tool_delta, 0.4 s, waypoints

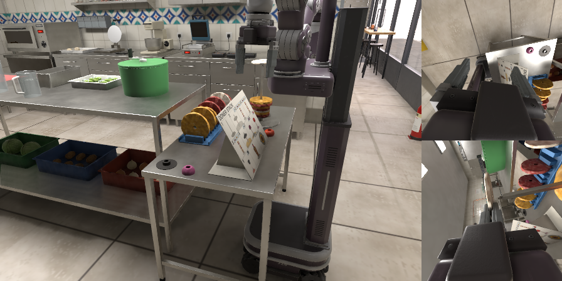R 347 258 1651, -100 7 -1, 7 100 -1, 8. L 123 159 832, -6 99 -9, -75 1 67, 94. Base. Camera 1328, -1 41 91, 100 3 0

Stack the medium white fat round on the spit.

R501653509501500500492 L500500500 B500500500
